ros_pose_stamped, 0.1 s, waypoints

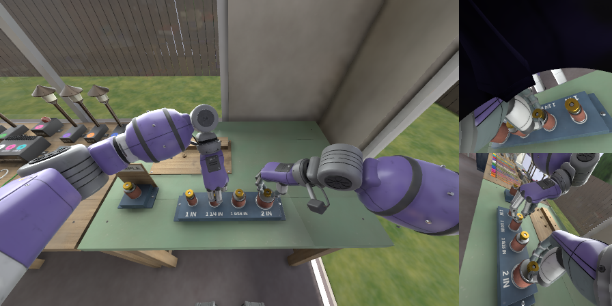R 379 -120 96, -1 0 -100, 62 78 -1, 18, tips 14 31 124, 24 64 125, 6 63 124, -10 41 58. L 378 49 96, 0 -1 -100, 95 30 0, 18, tips 16 -30 124, 23 -63 124, 6 -63 125, -10 -42 57. Base. Head 0 48. Camera 151 -1 527, 67 0 -74, 0 -100 0
right_pose: {position: {x: 0.3788, y: -0.1203, z: 0.0960}, orientation: {x: -0.330, y: -0.944, z: 0.002, w: 0.003}}
right_gripper: {position: 0.0178}
right_thumb: {thumb_x: 0.0138, thumb_y: 0.0305, thumb_z: 0.1241}
right_index: {index_x: 0.0238, index_y: 0.0638, index_z: 0.1252}
right_middle: {middle_x: 0.0059, middle_y: 0.0629, middle_z: 0.1242}
right_ring: {ring_x: -0.0100, ring_y: 0.0409, ring_z: 0.0583}
left_pose: {position: {x: 0.3777, y: 0.0486, z: 0.0965}, orientation: {x: 0.592, y: 0.806, z: -0.004, w: 0.003}}
left_gripper: {position: 0.0175}
left_thumb: {thumb_x: 0.0158, thumb_y: -0.0303, thumb_z: 0.1239}
left_index: {index_x: 0.0231, index_y: -0.0631, index_z: 0.1245}
left_middle: {middle_x: 0.0063, middle_y: -0.0625, middle_z: 0.1248}
left_ring: {ring_x: -0.0100, ring_y: -0.0420, ring_z: 0.0573}
base: {forward: 0.0000, left: 0.0000, turn_left: 0.000}
head: {pan: -0.001, tilt: 0.837}

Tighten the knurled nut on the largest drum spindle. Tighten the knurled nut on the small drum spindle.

right_pose: {position: {x: 0.3790, y: -0.1190, z: 0.0973}, orientation: {x: -0.459, y: -0.888, z: -0.004, w: -0.001}}
right_gripper: {position: 0.0027}
right_thumb: {thumb_x: 0.0175, thumb_y: 0.0413, thumb_z: 0.1211}
right_index: {index_x: 0.0229, index_y: 0.0578, index_z: 0.1232}
right_middle: {middle_x: 0.0060, middle_y: 0.0605, middle_z: 0.1233}
right_ring: {ring_x: -0.0100, ring_y: 0.0410, ring_z: 0.0581}
left_pose: {position: {x: 0.3766, y: 0.0488, z: 0.0969}, orientation: {x: 0.698, y: 0.716, z: -0.001, w: 0.000}}
left_gripper: {position: 0.0026}
left_thumb: {thumb_x: 0.0149, thumb_y: -0.0432, thumb_z: 0.1204}
left_index: {index_x: 0.0231, index_y: -0.0587, index_z: 0.1236}
left_middle: {middle_x: 0.0062, middle_y: -0.0562, middle_z: 0.1221}
left_ring: {ring_x: -0.0100, ring_y: -0.0426, ring_z: 0.0560}
base: {forward: 0.0002, left: 0.0002, turn_left: 0.001}
head: {pan: 0.005, tilt: 0.833}
